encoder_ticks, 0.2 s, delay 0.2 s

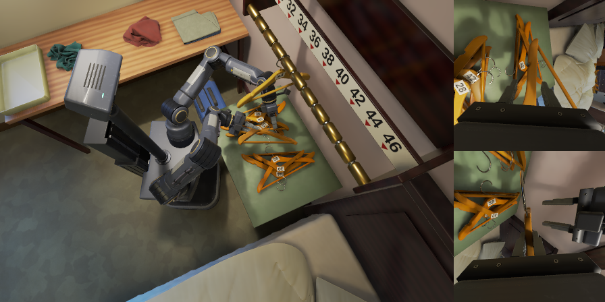R joints -40 55 27 102 72 -88 -2, 473 111 986, 93 -18 -33, 37 58 72, 14. L joints 46 59 86 85 124 -68 42, 570 150 980, 26 -56 -79, 5 -81 59, 50. Torso joints 452. Base. Camera 391 -331 1966, -5 32 -95, 100 3 -4
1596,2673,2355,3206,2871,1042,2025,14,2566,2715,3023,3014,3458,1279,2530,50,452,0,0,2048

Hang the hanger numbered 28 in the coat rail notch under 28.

1666,2572,2418,3275,2910,1068,2097,0,2638,2647,3034,3142,3331,1369,2546,50,453,0,0,2048
